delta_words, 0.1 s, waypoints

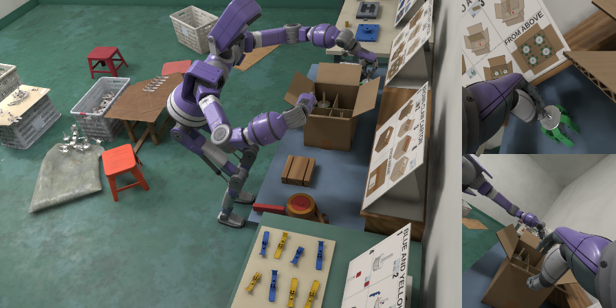R 162 1037 1348, 23 85 48, 37 -53 76, 62, tips 15 9 124, 24 85 125, 6 85 125, -10 41 66. L 514 1172 1754, 10 99 -3, -97 10 23, 2, tips 15 -36 124, 23 -54 125, 6 -52 125, -10 -41 59. Base. Camera 1326, -10 67 73, 99 14 0

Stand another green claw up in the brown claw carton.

R right 0 tipaway 0 close 1t500500500i500500500m500500500r500500499 L up 16 cw 1 close 2t500495499i499503499m499503499r500500498 B500500500
